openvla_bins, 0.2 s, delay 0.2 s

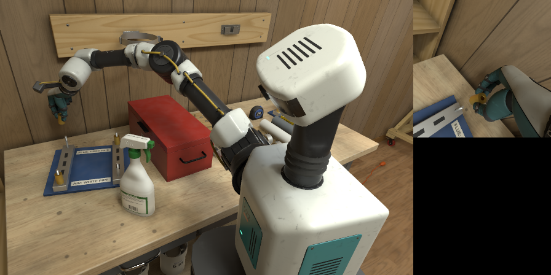R -516 -77 979, -15 81 57, -77 -46 45, 13, tips 15 31 124, 23 59 125, 6 59 125, -10 43 56, -22 41 51. Base. Camera 666, 8 -84 -53

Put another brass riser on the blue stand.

128 133 131 127 128 127 1 128 128 128 128 128 128 128 128 128 128 128 128 128 128 128 128 128 128
